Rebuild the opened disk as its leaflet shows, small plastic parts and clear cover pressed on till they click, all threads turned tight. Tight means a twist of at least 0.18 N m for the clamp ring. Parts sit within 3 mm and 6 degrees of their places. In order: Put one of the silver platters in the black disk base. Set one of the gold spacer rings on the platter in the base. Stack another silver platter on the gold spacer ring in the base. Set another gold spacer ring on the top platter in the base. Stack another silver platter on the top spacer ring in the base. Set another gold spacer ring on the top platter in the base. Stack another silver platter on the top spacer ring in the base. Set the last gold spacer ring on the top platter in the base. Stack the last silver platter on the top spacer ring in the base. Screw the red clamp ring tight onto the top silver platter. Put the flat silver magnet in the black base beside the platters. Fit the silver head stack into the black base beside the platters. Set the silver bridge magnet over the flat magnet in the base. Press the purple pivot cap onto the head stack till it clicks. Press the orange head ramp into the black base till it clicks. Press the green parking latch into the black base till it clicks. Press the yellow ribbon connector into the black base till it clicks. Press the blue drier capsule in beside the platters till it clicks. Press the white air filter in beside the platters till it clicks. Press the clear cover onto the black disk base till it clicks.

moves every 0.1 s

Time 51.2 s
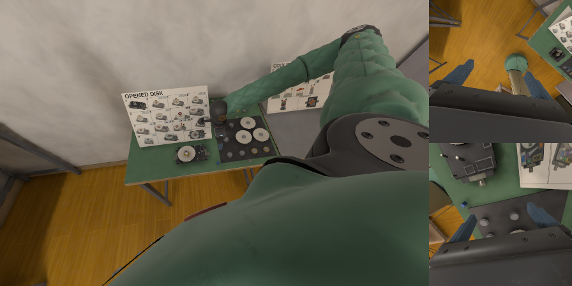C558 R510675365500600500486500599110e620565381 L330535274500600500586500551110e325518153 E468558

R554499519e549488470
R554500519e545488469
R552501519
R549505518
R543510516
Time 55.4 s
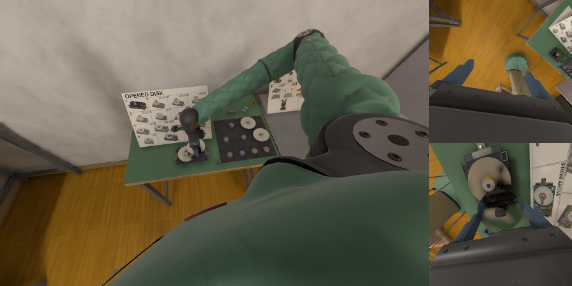C558 R476675353501600500487500599094e588573394 L330535274500600500586500551110e325517153 E468558

R467502487e457509508
R476504490
R483506492
R491506496
R496504498
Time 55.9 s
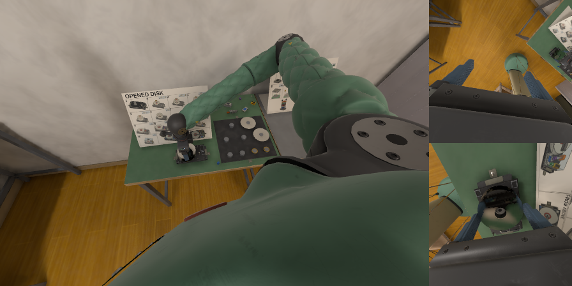C558 R465678349500600500487500599094e573577397 L331535274500600500586500551110e326517153 E468558

hold
R501500499
hold
hold
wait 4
R501501500
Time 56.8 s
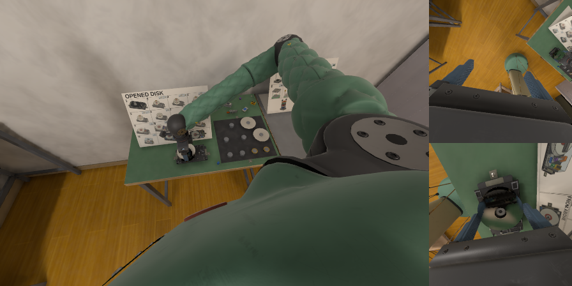C558 R465679349500600500487500599094e572578397 L331535274500600500586500551110e325517153 E468558

R501503500
R501506499
R501506499
R501506500
R501506500
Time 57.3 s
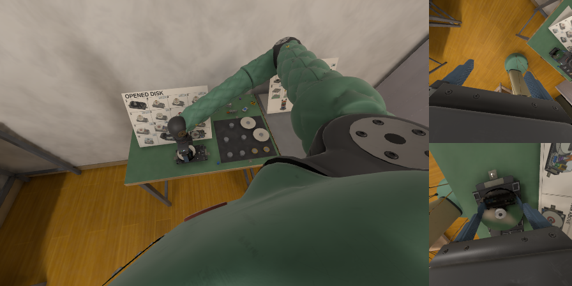C558 R465682349500600500487500599094e572580396 L331535274500600500586500551110e325517153 E468558

R501506499
R501505499
R501503500
R501502500
hold
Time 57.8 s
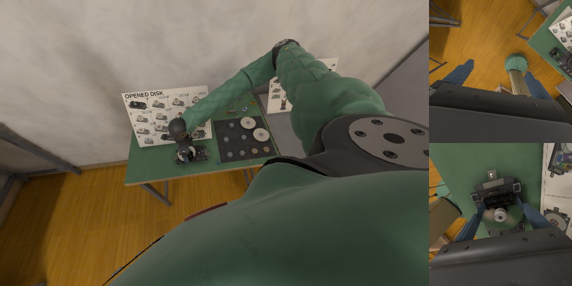C558 R465684349500600500487500599094e571581396 L331535274500600500586500551110e325517153 E468558

hold
hold
R501499499500500500510
R501499499500500500509
hold
hold
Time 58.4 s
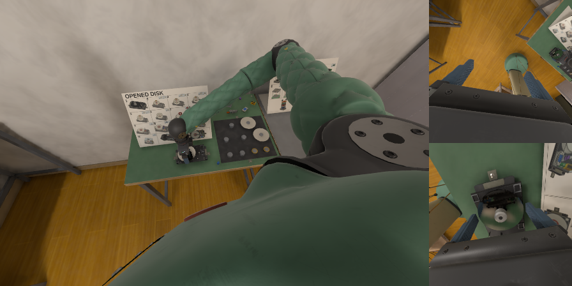C558 R465685349500600500487500599103e571582396 L331535274500600500586500551110e325517153 E468558

R502498500
R502497500
R502493500
R502487500
R507482500
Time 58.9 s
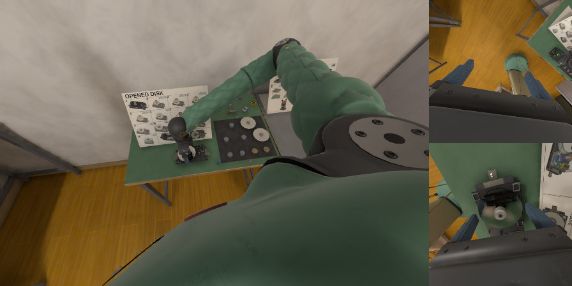C558 R465682349500600500487500599103e572580396 L331535274500600500586500551110e325517153 E468558

R516480500e515487501
R530482502e528486498
R544488502e542487494
R554493503e551489489
R557497503e555488486
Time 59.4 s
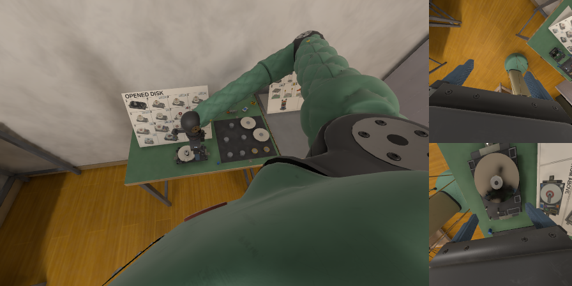C558 R482675350500600500487500599103e591574393 L331535274500600500586500551110e326517153 E468558

R556499504e555489483
R557499504e556489479
R557499504e557489475
R557499503500500500500e558487471
R557500503e557486468
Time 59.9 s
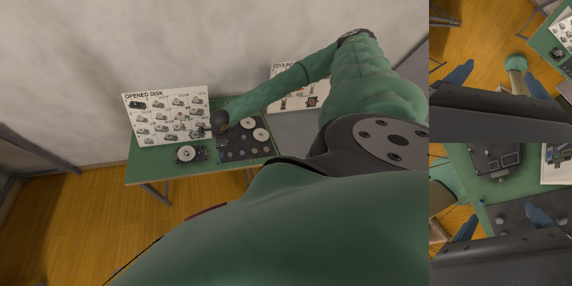C558 R510675352500600500486500599103e622567380 L330535274500600500586500551110e325518153 E468558

R558499503e554486464
R557500504e552487461
R557500503e551486458
R553501503
R551502503
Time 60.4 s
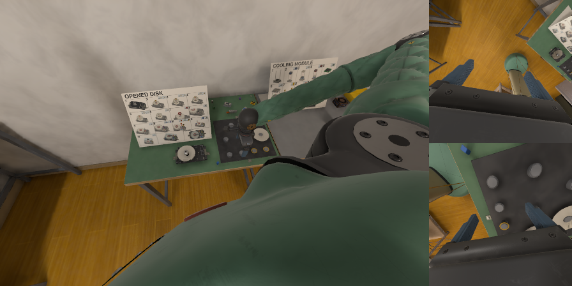C558 R539675353500600500486500599103e650560358 L330535274500600500586500551110e324517154 E468558

R545505503
R536509502
R526511502
R518513501
R509511500
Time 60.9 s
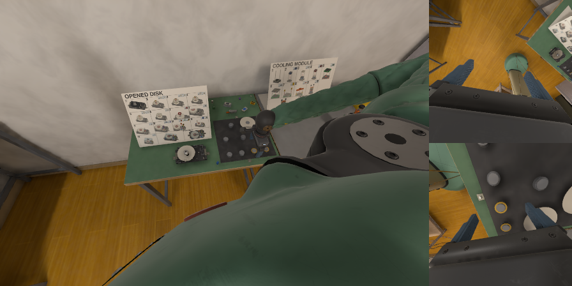C558 R556680355500600500486500599103e661557344 L330535275500600500586500551110e324517154 E468558

R505508500
R502504499
hold
hold
hold
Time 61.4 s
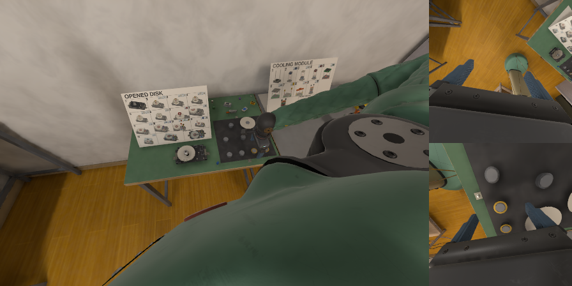C558 R557683354500600500487500599103e661557344 L330535275500600500586500551110e324517154 E468558

hold
hold
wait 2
R500502499501500500460
R500506499501500500460
R501508499500500500460
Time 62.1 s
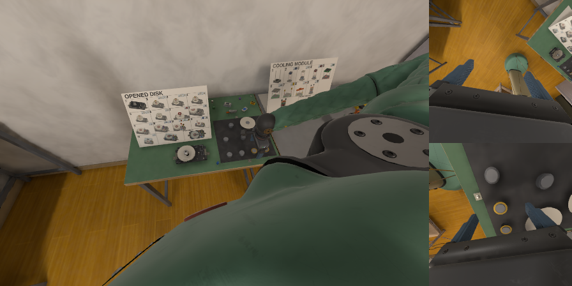C558 R557684354500600501486499599103e660557345 L330535275500600500586500551110e324517154 E468558

R501509500
R501509500500500500464
R500508499
R500505499
R501504499
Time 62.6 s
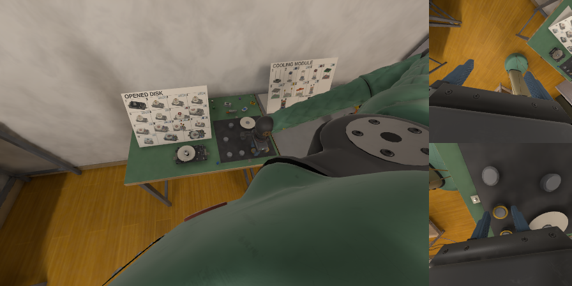C558 R557689355500600500486500599045e658559347 L330535275500600500586500551110e324517154 E468558

hold
hold
hold
R500499499500500500460
R500499499500500500460
R500499499500500500460
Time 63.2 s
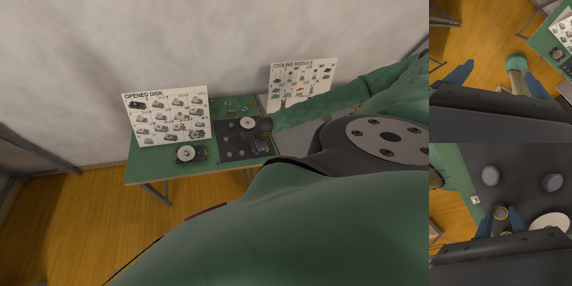C558 R557689354500600500486500599032e658559348 L330535275500600500586500551110e324517154 E468558

R501499499500500500490
R501498499500500500490
R501497500500500500490
R500493500
R500487499
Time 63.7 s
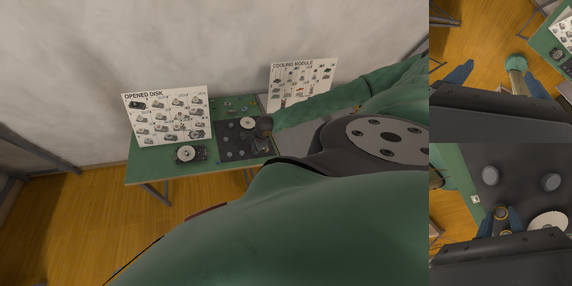C558 R557688355500600500486500599032e658559347 L330535275500600500586500551110e324517154 E468558

R496480498
R488474498
R477474498
R464477497
R454484497
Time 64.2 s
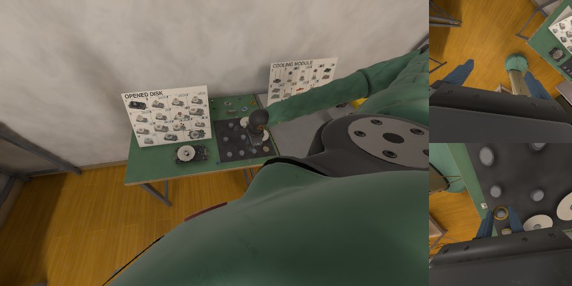C558 R545676354500600500487500599032e656559350 L330535275500600500586500551110e324517154 E468558

R447491496
R445496495
R444499495500500501500e446517547
R444499495e442515545
R445498495
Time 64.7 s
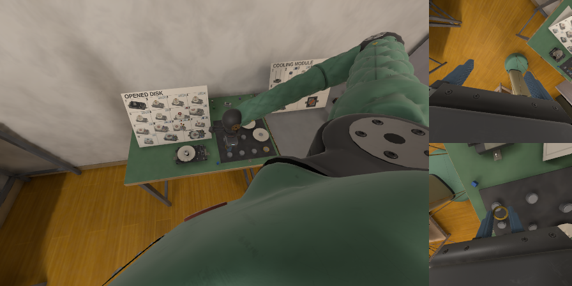C558 R517675352500600500486500599032e632567373 L330535274500600500586500551110e324517153 E468558

R445498494
R445499495
R446499496e438515528
R445499496e436512526
R448499496e440511521
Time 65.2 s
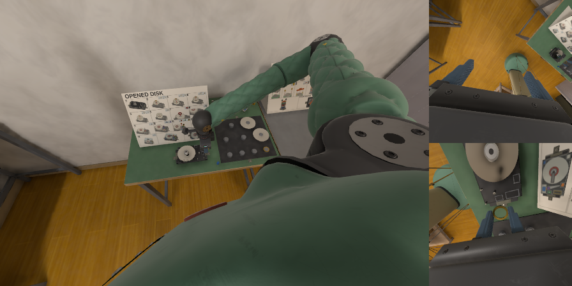C558 R488675350500600500486500599032e601575389 L330535274500600500586500551110e325517153 E468558

R452500496e445511516
R457500496e450510512
R464501497
R471503498
R479505498
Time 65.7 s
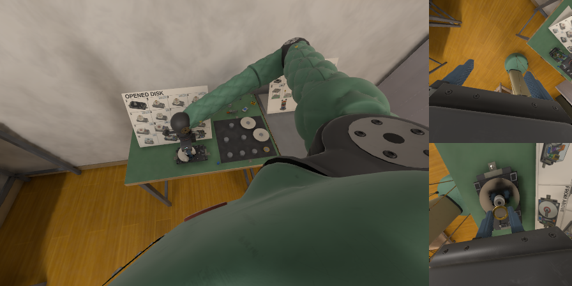C558 R468676349500600500486500599032e579580395 L331535274500600500586500551110e325517153 E468558

R488505499
R494505500
R498503500
hold
hold
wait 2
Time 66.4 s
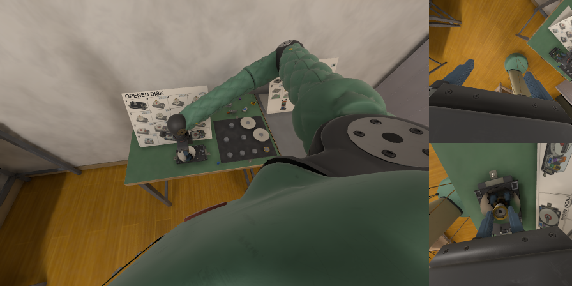C558 R465678349500600500486500599032e575582395 L331535274500600500586500551110e325517153 E468558

hold
hold
R501501499
R501504499
R501506499
R502507500
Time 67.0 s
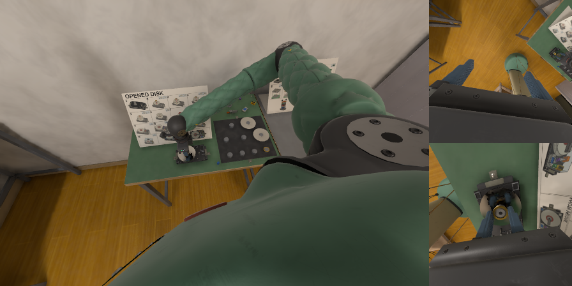C558 R465681349500600500486500599032e574583395 L331535274500600500586500551110e325517153 E468558

R502507500
R501507499
R501505499
R501503500
R501501500
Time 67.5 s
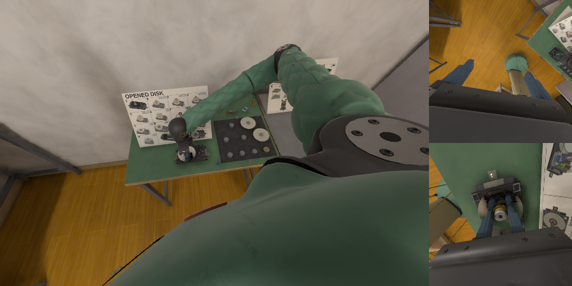C558 R465684349500600500486500599032e574585395 L331535274500600500586500551110e325517153 E468558

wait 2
R501499499500500500540
R501499499500500500540
R501499500500500500540
R501499500500500500540
R501499500500500500540
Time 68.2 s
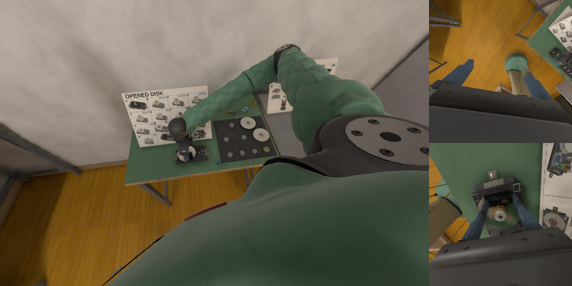C558 R465684349500600500486500599072e574585395 L331535274500600500586500551110e325517153 E468558

R502499499500500500538
hold
hold
R501499500
hold
hold
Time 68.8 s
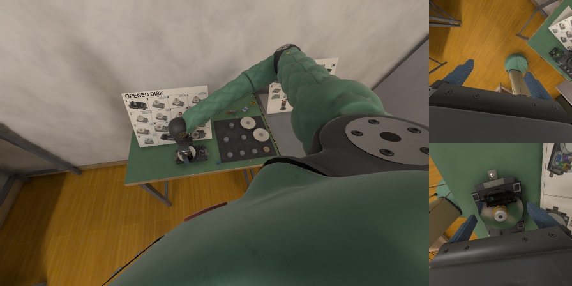C558 R465684349500600500486500599110e574585395 L331535274500600500586500551110e325517153 E468558

hold
R501498500
R501497500
R502493499e497495502
R502488499e498492503
R507483502e505490502
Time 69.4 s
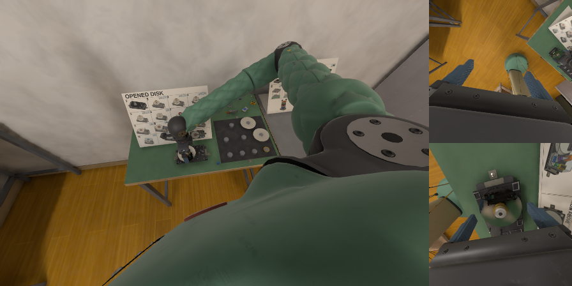C558 R465681349500600500486500599110e574583395 L331535274500600500586500551110e325517153 E468558

R515480507e516487501
R526479513e529482499
R537481519
R545484523
R548487524
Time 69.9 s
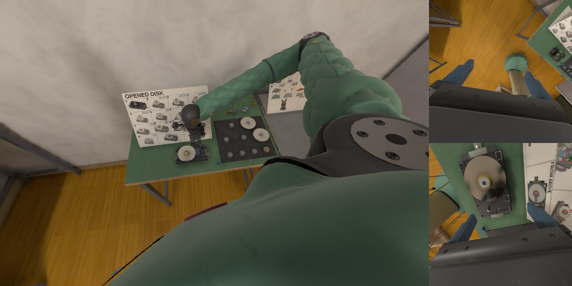C558 R482671358500600500486500599110e592574393 L331535274500600500586500551110e325517153 E468558

R549489525e551481485
R548491526e549481483
R547493529e548484480
R546497529e546488478
R545500530e541489478
